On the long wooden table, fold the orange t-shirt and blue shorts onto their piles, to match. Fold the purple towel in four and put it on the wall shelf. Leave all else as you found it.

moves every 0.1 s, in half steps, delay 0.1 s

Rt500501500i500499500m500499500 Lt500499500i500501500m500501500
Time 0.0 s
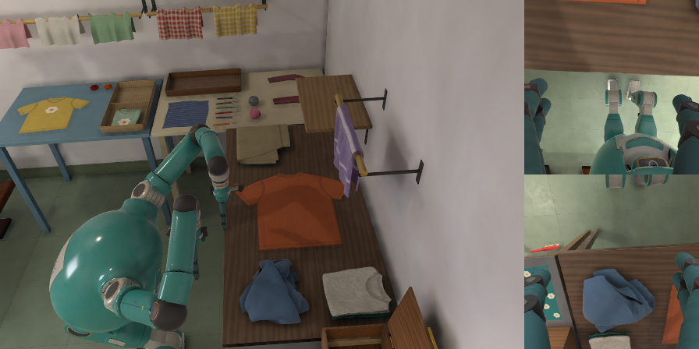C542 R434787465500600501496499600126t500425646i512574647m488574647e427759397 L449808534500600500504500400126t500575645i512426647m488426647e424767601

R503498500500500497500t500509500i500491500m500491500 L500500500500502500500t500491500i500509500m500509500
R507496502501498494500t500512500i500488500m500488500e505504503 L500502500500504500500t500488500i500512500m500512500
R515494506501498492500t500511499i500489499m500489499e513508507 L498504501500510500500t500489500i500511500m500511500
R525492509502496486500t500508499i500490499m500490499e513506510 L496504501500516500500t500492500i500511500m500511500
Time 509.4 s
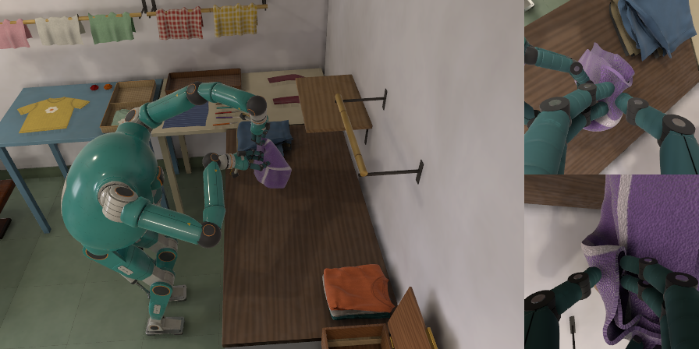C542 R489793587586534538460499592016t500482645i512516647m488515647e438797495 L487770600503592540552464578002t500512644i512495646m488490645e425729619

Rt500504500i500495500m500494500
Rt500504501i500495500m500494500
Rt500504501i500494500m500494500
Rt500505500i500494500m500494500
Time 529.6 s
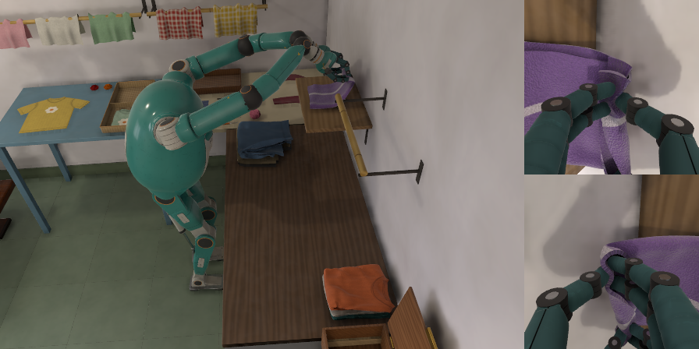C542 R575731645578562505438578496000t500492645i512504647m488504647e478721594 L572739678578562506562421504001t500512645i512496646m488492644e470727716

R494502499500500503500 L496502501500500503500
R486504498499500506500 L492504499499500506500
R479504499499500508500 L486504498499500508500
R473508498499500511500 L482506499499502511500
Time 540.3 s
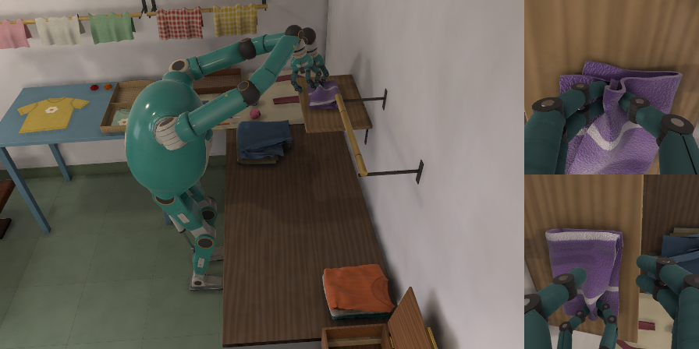C542 R535741645524597501403524497052t500465645i512534646m488534647e476717596 L550759682524597502597476506011t500516647i512489648m488488648e472728709

Li500507499m500508499
Li500507499m500508499
Li500508499m500508499
Li500506498m500504498
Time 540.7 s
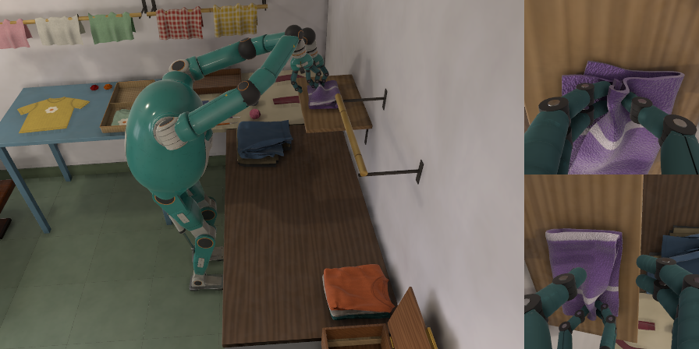C542 R535741645524597501403524497052t500465645i512534646m488534647e476717596 L550759682524597502597476506010t500518647i512492648m488491648e472728709

Lt500491497m500507497
Lt500487495i500508496m500509496
Lt500485494i500509495m500511495
L500502500i500509496
Lt500486495
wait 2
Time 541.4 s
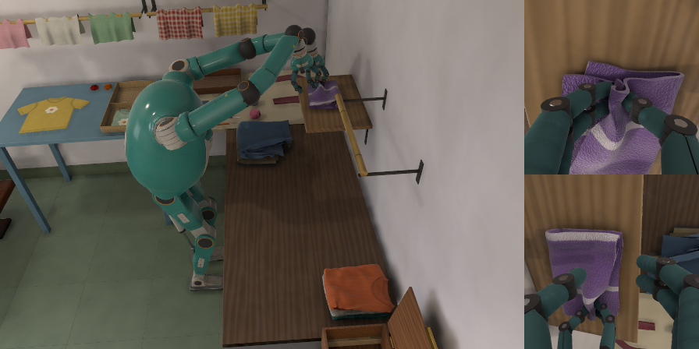C542 R535741645524597501403524497052t500465645i512534646m488534647e476717596 L550759682524597502597476506007t500518647i512494647m488493648e472728709

L500496500
L500488500
L502478499
L503474500
L503472500
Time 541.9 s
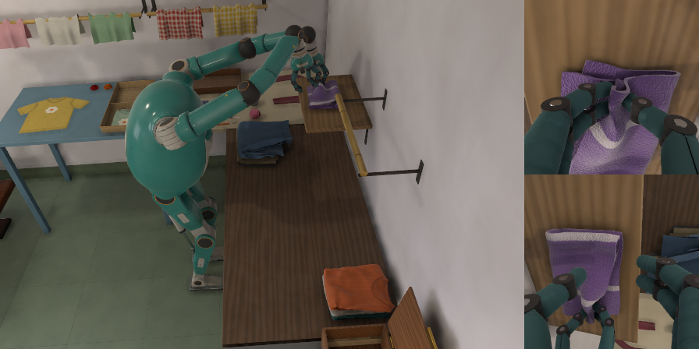C542 R536741645524597501403524497052t500465645i512534646m488534647e476717596 L550756682524597501597476506007t500518647i512494647m488493647e472725706

L503474500500500503500
L504478499
L504484499501500502500
L503490500
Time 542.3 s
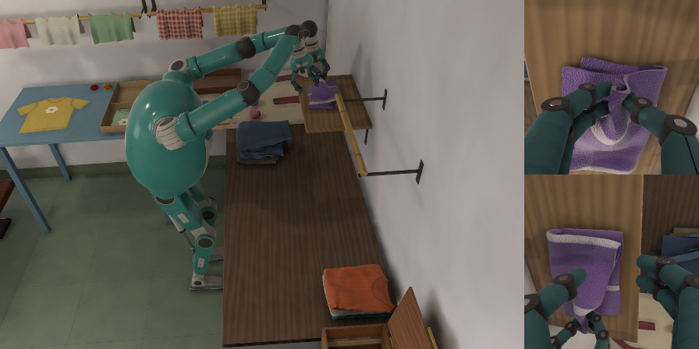C542 R535741645524597501403524497052t500465645i512534646m488534647e476717596 L551751682523597501597477506007t500518647i512494647m488493647e471721698

L500496500
hold
hold
hold
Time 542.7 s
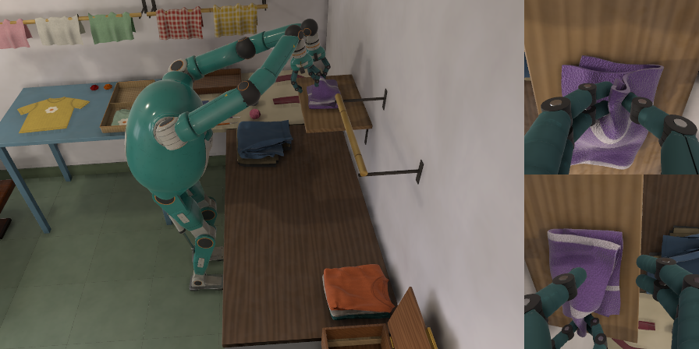C542 R535741645524597501403524497052t500465645i512534646m488534647e476717596 L551750682522597502597478506007t500518647i512494647m488493647e471721697

hold
L497492500
L494484499t500490496i500504497m500504497
L493480501t500502499i500489500m500490500
L492484499499500498500t500513499i500483500m500479500
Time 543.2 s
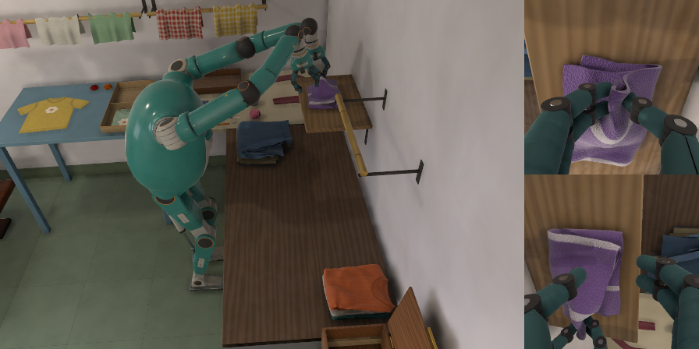C542 R535741645524597501403524497052t500465645i512534646m488534647e476717596 L550748682522597502597477506008t500518647i512493647m488492647e470720697

L492488499t500517499i500477500m500481499
L493494501t500514499i500481499m500482499
L493496501t500506499m500490499
L493496501502500499500i500495500
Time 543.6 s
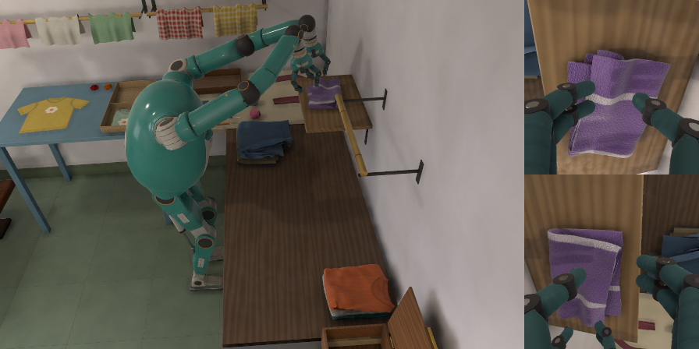C542 R535741645524597501403524497052t500465645i512534646m488534647e476717596 L549746682523597501597477506047t500534645i512470647m488470647e470719701

L493496501m500498500
L493498501
L493498501499500498500
L493496501t500500501
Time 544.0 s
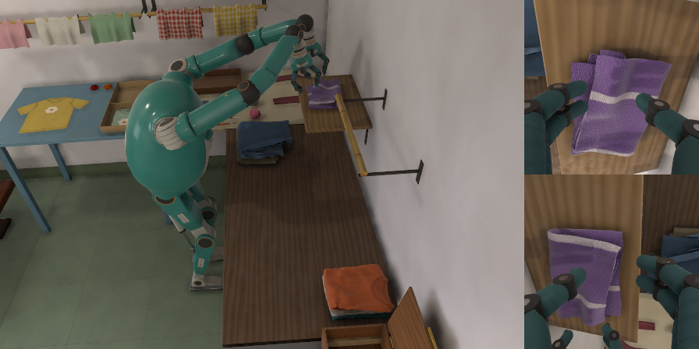C542 R535741645524597501403524497052t500465645i512534646m488534647e476717596 L547745682524597502597476506050t500534645i512467647m488467646e470719704

L492496499
L493496498
L493496498
L493496498
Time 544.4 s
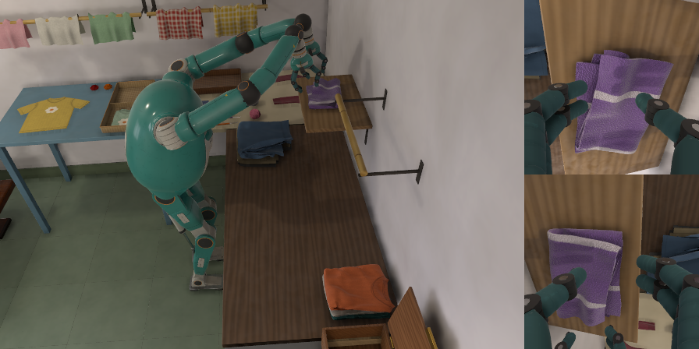C542 R535741645524597501403524497052t500465645i512534647m488534647e476717596 L546744682525597502597475506050t500534646i512467647m488467646e469719707

L496494501500500497500
hold
L500498500
hold
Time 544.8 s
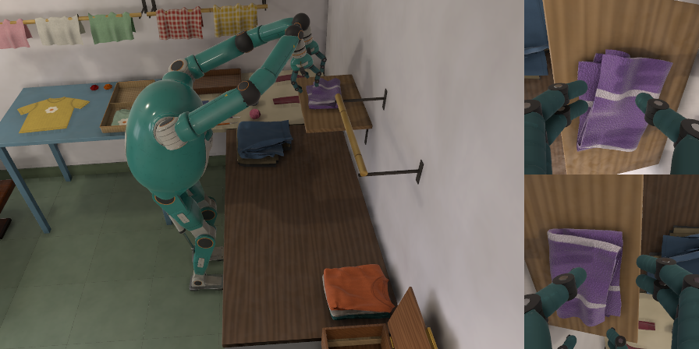C542 R535741645524597501403524497052t500465645i512534646m488534647e476717596 L545743682526597502596474506050t500534646i512467647m488467646e469719709

hold
hold
L501498502t500495500i500504500m500504500
L504498502i500505500m500505500
L507500502500500497500t500498500i500501500m500501500
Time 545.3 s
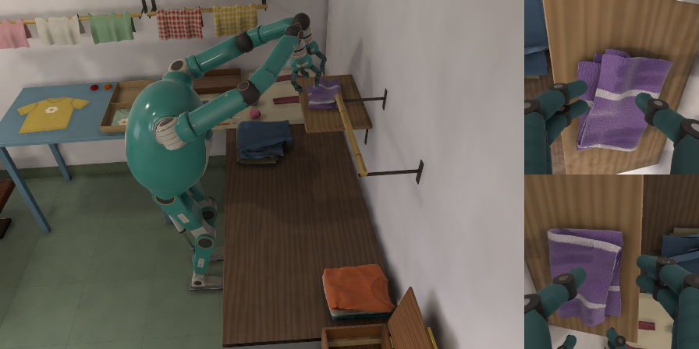C542 R535741645524597501403524497052t500465645i512534646m488534647e476717596 L545743682526597502596474506046t500532646i512469647m488469646e469719708

L511502501501500494500t500495498i500504499m500504499
L515502503499500493500t500499500i500502500m500502500
L519500505501500492500
L522500506501498492500
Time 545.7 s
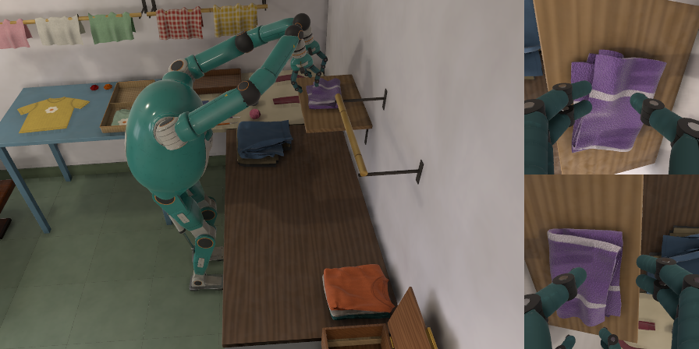C542 R535741645524597501403524497052t500465645i512534647m488534647e476717596 L548743682530595502595470506039t500528645i512472646m488472646e469719709

L525500503500500490500
L526502505501500489500
L526502505501500489500
L526502505501500489500
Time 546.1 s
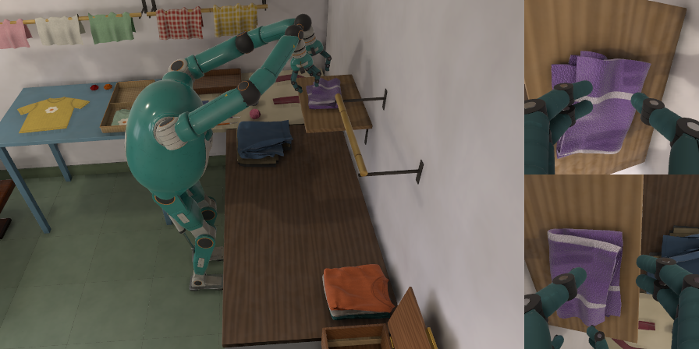C542 R535741645524597501403524497052t500465645i512534646m488534647e476717596 L553743683536593503593464506040t500529646i512472647m488472646e470720708

L525502506501500489500
L525504506500500490500
L526504505500500490500
L528506503500500490500
